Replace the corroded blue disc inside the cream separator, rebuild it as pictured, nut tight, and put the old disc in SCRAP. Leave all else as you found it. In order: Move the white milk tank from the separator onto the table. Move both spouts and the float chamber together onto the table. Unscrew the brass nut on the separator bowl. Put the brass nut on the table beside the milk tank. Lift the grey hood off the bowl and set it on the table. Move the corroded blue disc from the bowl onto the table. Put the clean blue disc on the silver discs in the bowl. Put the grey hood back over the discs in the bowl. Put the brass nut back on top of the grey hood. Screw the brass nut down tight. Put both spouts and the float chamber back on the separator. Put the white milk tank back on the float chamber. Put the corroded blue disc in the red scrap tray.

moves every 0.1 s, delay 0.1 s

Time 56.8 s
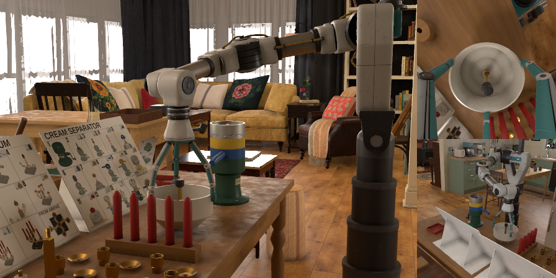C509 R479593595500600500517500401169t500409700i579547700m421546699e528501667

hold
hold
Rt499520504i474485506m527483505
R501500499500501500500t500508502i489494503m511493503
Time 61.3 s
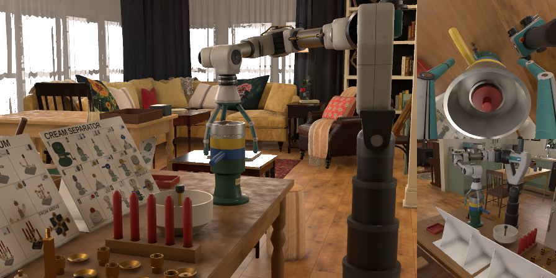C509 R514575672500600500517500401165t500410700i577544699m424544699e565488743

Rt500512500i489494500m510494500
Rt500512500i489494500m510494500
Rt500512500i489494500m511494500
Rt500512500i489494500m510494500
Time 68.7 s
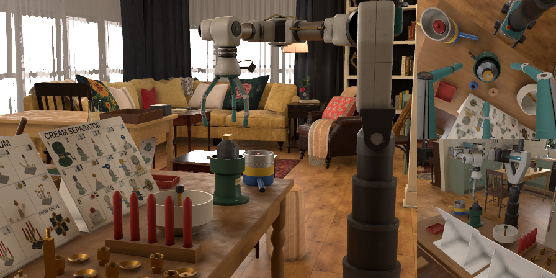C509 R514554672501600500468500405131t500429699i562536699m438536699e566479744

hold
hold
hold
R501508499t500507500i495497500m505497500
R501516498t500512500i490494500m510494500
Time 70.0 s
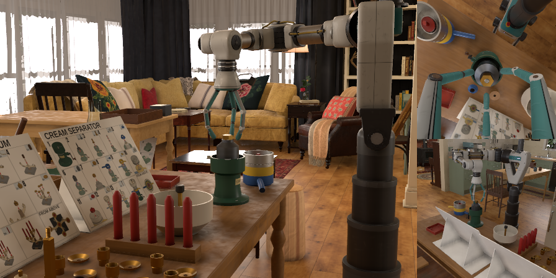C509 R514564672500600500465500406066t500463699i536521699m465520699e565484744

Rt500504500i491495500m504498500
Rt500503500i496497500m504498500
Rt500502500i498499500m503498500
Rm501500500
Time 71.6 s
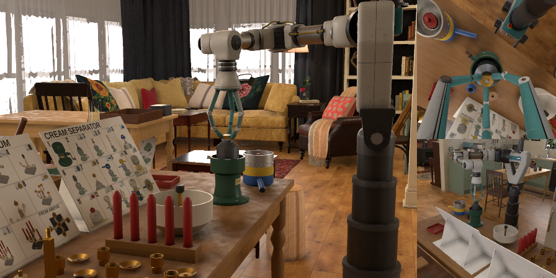C509 R514564672501600500473500404024t500483698i515509699m483509699e565484744

R501498499500469500500i474484488m527486488
R501498498500459500500m528486488
R501498498500446500500e502497502
R501498498500436500500
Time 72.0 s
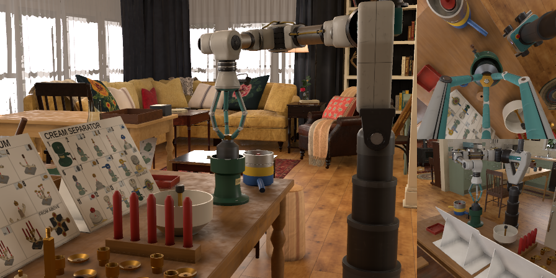C509 R514564672501600500513500401023t500483698i515509699m483509699e565484744

R501498498500430500500
R501498498500427500500
R501498498500426500500e503498503
R502498498500426500500
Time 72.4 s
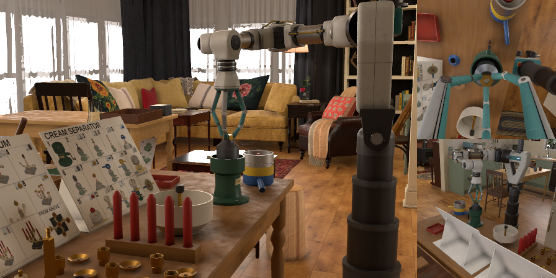C509 R514564672501600500587499451023t500483698i516509699m483509699e565484743

R502498499500426500500
R502498499500426500500
R502498499499426500500e503498502
R502498499499427500500
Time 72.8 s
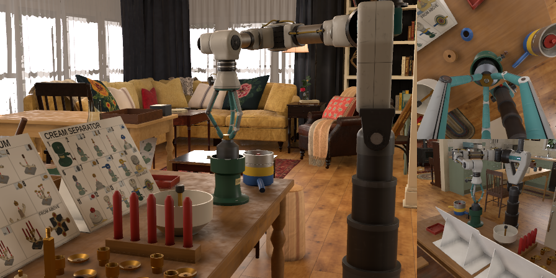C509 R514564672500600500597500525023t500482698i516509699m483509699e565483743

R502498499500427500500
R502498499500426500500
R502498499500426500500t500520493m527488489
R502498499500426500500e503498503
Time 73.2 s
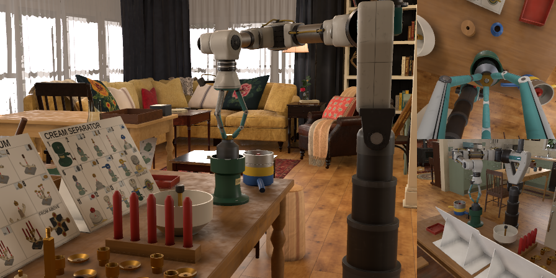C509 R514564672501600500543500590023t500482698i516508699m484509699e565483743

R502498500499427500500
R502498500500426500500
R501498500500426500500
R501498500500426500500
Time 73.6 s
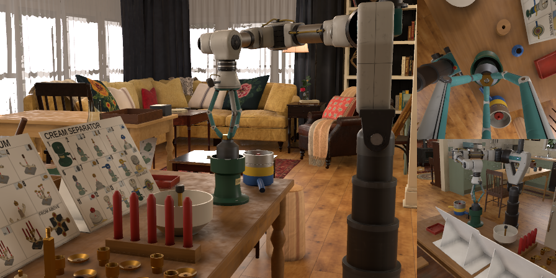C509 R514564672500600500459500591023t500482698i516508699m484509699e565482744

R501498500500427500500e502498501
R501498500500427500500
R501498500500427500500
R501498500500426500500
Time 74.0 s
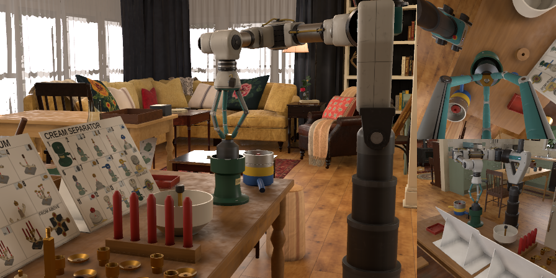C509 R514563672500600500404500527023t500483698i516508699m484509699e565482744

R501498500500426500500i472485487m526486488
R500498499500433500500e501498501
R500498499500455500500
hold
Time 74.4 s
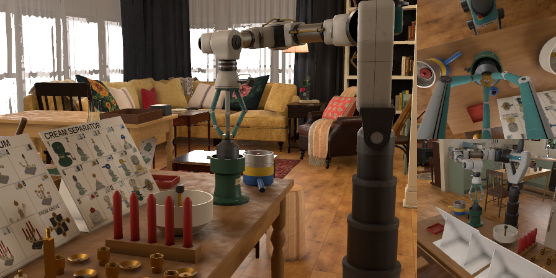C509 R514563672500600500415500448023t500483698i516509699m484509699e565482744

hold
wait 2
Rt500513496i482490493m518491493
R501498499500501500500t500503499i496497499m504498499
Rt500499500i501500500m499500500
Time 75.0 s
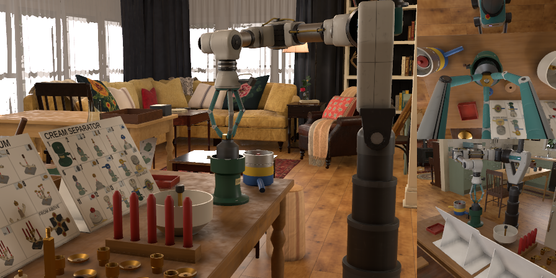C509 R514563672500600500421500439024t500482698i516509699m483509699e565482744

R501498499500505500500t500499500i501501500m499501500
R501499499500525500500t500498500i501501500m499501500
R501499499500548500500t500498500i501501500m498501500
R501499499500565500500t500495500i504503500m496502500
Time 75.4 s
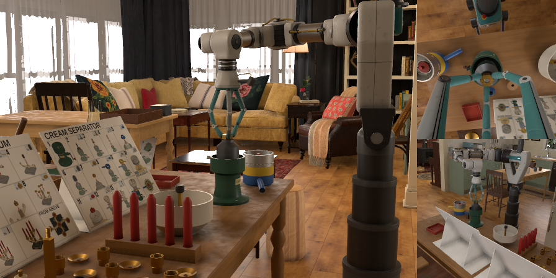C509 R514563672500600500412500452029t500480698i519510699m482511699e565482744

R500499499501571500500t500495501i504503500e501500501
R500499498501573500500t500496501i503503500
R500499498500573500500t500498501i501501500m499501500
R501499498500573500500e503500503
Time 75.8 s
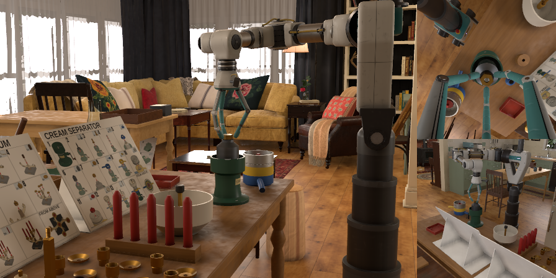C509 R514563672500600500405500532039t500474699i523514699m478513699e565482744

R501499499500573500500t500499500m499501500
R501499499500574500500
R501498498500574500500
R501499499500574500500
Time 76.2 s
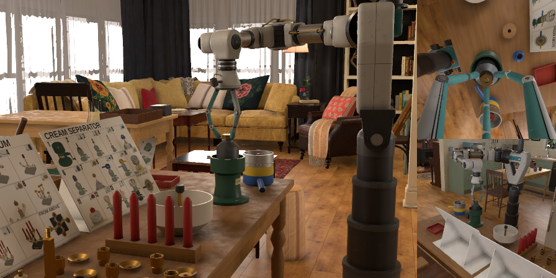C509 R514563672500600500463500593041t500473699i523514699m477514699e565482744

R501499499501573500500e501500500
R501499499501573500500
R501499498501573500500
R501500498500574500500e502500502
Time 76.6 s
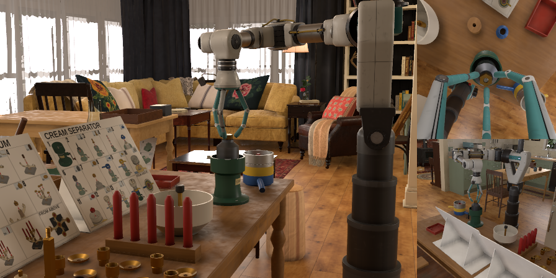C509 R514563672500600500547500588041t500473699i523514699m477514699e565482744

R501499499500574500500
R500498499500574500500
R501498498500573500500
R501499498501573500500
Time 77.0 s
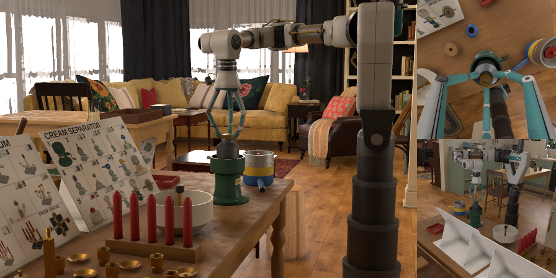C509 R514563672500600499598500520041t500473699i523514699m477514699e565483744

R501499499501573500500
R500499499501574500500e502499502
R501499499500574500500
R501499499500574500500
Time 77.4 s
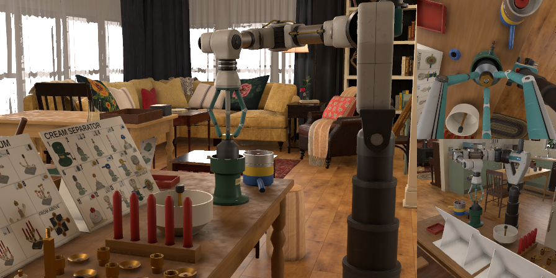C509 R514563672500600500579500438041t500473699i523514699m477514699e565483744

R501499498500569500500
R501499499500549500500
R501499499500526499500
hold
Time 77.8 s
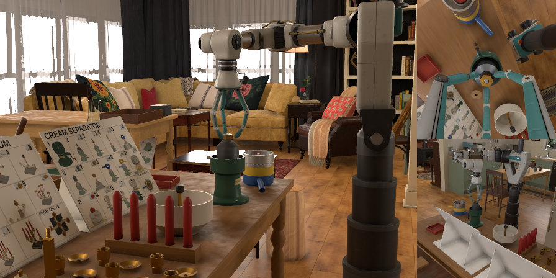C509 R514563672500600500518500402041t500473699i523514699m477514699e565484744

hold
R500499498
hold
Rt500505500i495497500m504497500
Rt500510500i491494500m509495500
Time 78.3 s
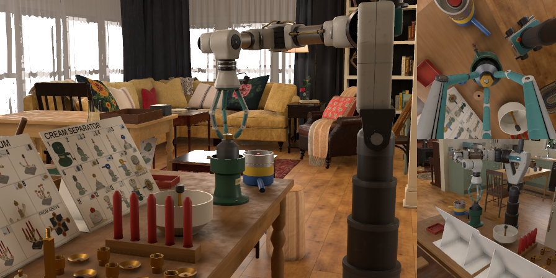C509 R514563672501600500514499401041t500473699i523514699m477514699e565484744

R501499499500499501500t500511500i490494500m509494500
Rt500501500i498499500m501499500
R501499499500486500500t500504498i493496497m506496497
R501499499500463500500t500509496i487492494m514493494e501498500
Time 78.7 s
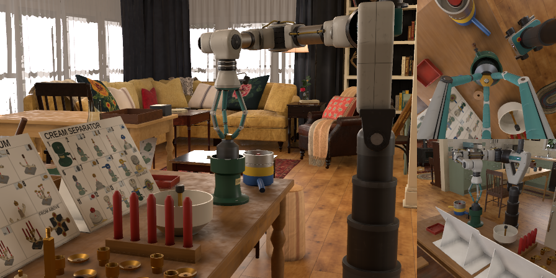C509 R514563672500600499515499401027t500481700i517510700m482510700e565484744

R500499499500442500500t500513495i483490493m518490493
R501498498500431501500i484489493m519491493
R501498498500428501500
R501498498500427500500t500513496i483488493m520491493e501498501
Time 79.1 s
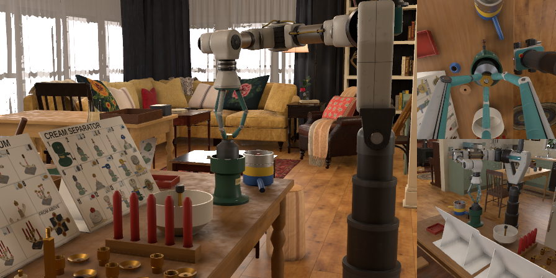C509 R514563672500600499572499431024t500482698i515509699m483509699e565484744

R501498499500426500500
R501498499500426500500
R501498498500426501500
R501498498500427501500e503498503
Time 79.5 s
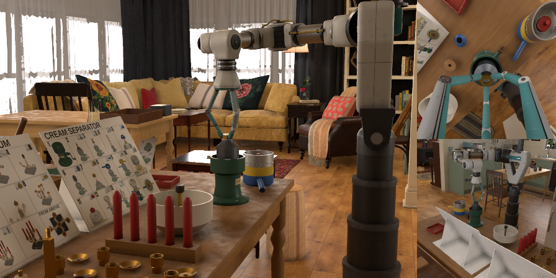C509 R514563672501600500599499510024t500482698i515509699m483509699e565483744

R502498499500427500500
R502498499500426500500
R501498499500426500500
R501498499500426500500e503497503
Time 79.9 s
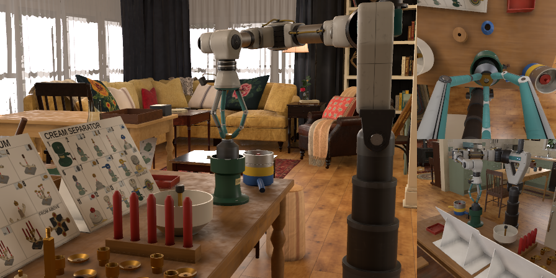C509 R514563672500600500565500576024t500481698i516508699m484509698e565483744

R501498499500427500500
R501498499500427500500
R501498499500427500500
R502498499500426500500
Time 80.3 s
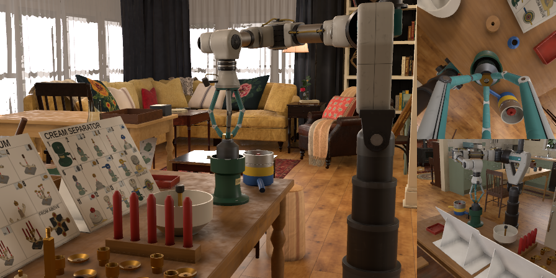C509 R514563672500600500484500599024t500481698i516508699m484509698e565482743

R501498499500426500500i481490492m518491493e502499501
R501498499500426500500
R501498500500427500500
R501498500500427500500
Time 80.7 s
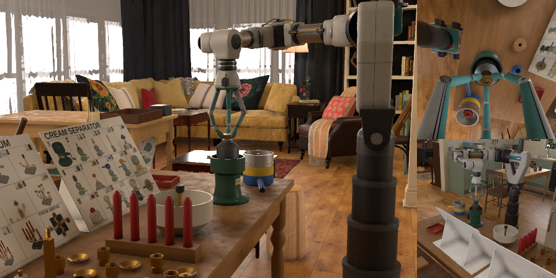C509 R514563672500600500414500551024t500482698i516509699m484509698e565482743

R501498500500427500500
R501498499500426500500e502498502
R501498499500439500500
R501498499500462500500
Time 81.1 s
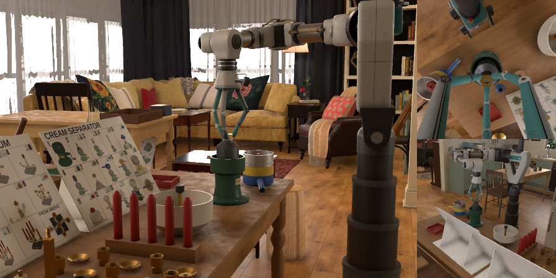C509 R514563672500600500405500468024t500482698i516509699m484510698e565482744

hold
hold
hold
hold
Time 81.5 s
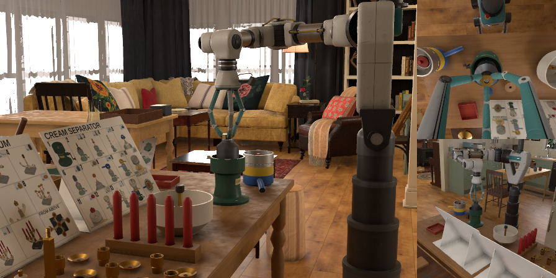C509 R514563672500600500421500439024t500482698i516509699m484510699e565482744

Rt500507498i490494497m509495497
R501498499500501500500t500499500i500500501m500500501
Ri501500500m499500500
R500499499500506500500t500498500i501501500m499501500
R500499499500525500500t500498500i501501499m499501499
R501499499500548500500t500497500i502501500m498501500
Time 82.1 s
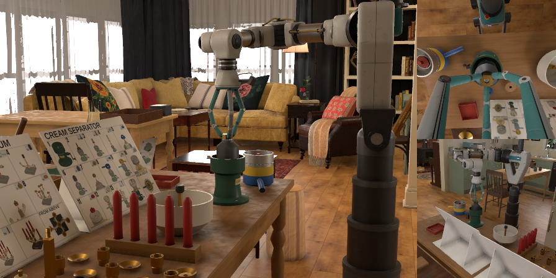C509 R514563672500600500420500440028t500480698i518510700m482511699e565482744

R501499499501565500500t500497500i503502500m497501500e502500502
R501499499501571500500i502501500
R500499498500573500500
R500499498500573500500m499501500
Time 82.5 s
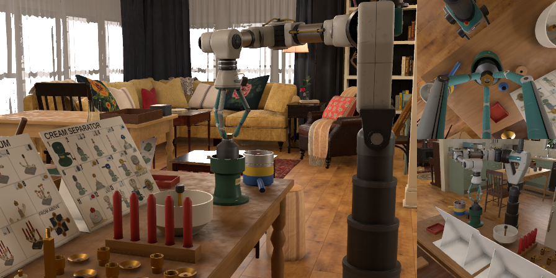C509 R514563672500600500400500501035t500477698i521512699m479512699e565482744

R501499499500574500500t500498501i501501500m499501500e502501501
R501498499500574500500i502501500m498501500
R501499498500574500500t500498500
R501499498500573500500t500498500i501501500e503500503
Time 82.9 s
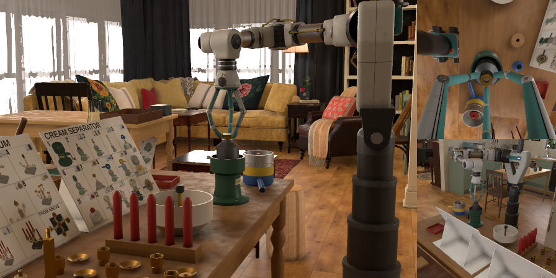C509 R514563672500600500436500577038t500475699i522513699m478513699e565482744

R501499499500573500500
R501499499500573500500
R501498499501573500500
R501499498501574500500e502500502
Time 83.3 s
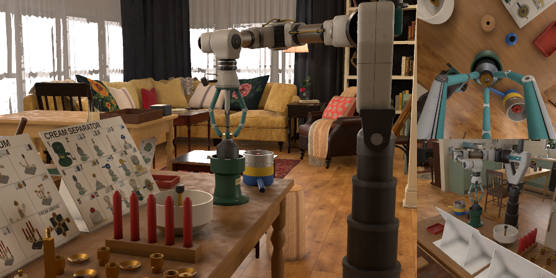C509 R514563672500600499517500598041t500473699i523513699m477513699e565482744

R500499498501574500500
R500499498500574500500
R500499499500573500500
R501499499500573500500e502502501
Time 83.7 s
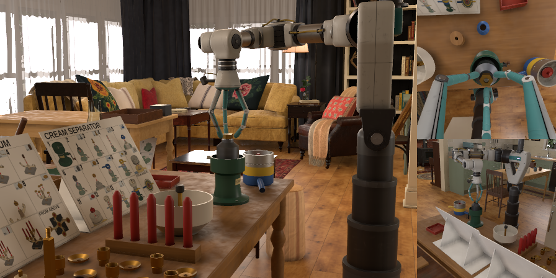C509 R514563672500600500587500550041t500473699i523513699m477513699e565483744

R501499499500573500500
R501499499501574500500
R501499499500574500500e501500500
R501499499500574499500
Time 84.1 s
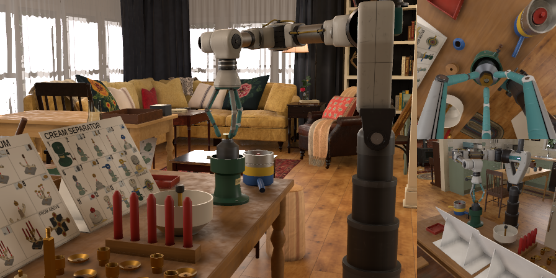C509 R514563672500600500594500466041t500473699i523513699m477513699e565483744

R501499498500573500500
R501499498500569500500
R501499498501549500500
R501499499500526500500
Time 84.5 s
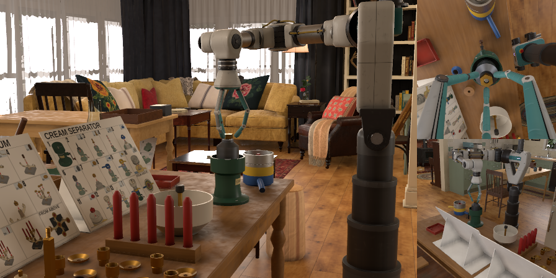C509 R514563672500600500536500407041t500473699i523513699m477513699e565484744

R500499499500509500500
hold
hold
hold
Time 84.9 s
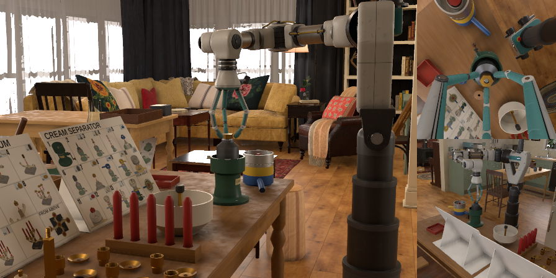C509 R514563672500600500513500401041t500473699i523513699m477513699e565484744

Rt500505500i496497500m504498500
R501498499500499500500t500510500i491494500m509495500
Rt500511500i490494500m509495500
R501498499500494500500t500501500i499499500m501500500
R501499499500475500500t500503498i493496497m506496497e501498500
